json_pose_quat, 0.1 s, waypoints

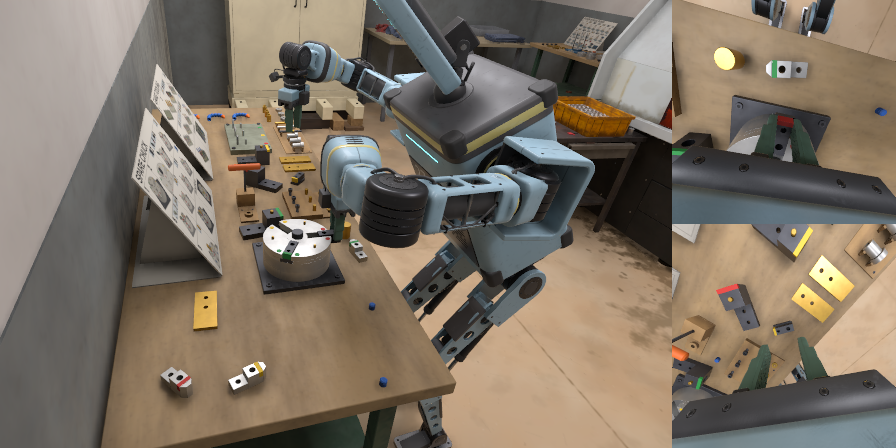R 379 -433 183, 0 -1 -100, -67 -74 0, 39. L 371 26 85, -1 0 -100, 0 100 0, 20. Base. Camera 672 862 661, -29 -80 -53, -95 29 8
{"right": {"position": [0.379, -0.433, 0.183], "rotation": [0.003, 0.934, -0.358, 0.003], "gripper": 0.039}, "left": {"position": [0.371, 0.026, 0.085], "rotation": [0.003, -0.001, -1.000, 0.000], "gripper": 0.020}, "base": [0.000, 0.000, 0.000]}

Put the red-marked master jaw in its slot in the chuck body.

{"right": {"rotation": [-0.001, 0.936, -0.352, 0.001]}, "left": {"position": [0.374, 0.026, 0.085], "rotation": [-0.005, 0.003, -1.000, 0.002], "gripper": 0.015}, "base": [0.001, 0.000, 0.000]}
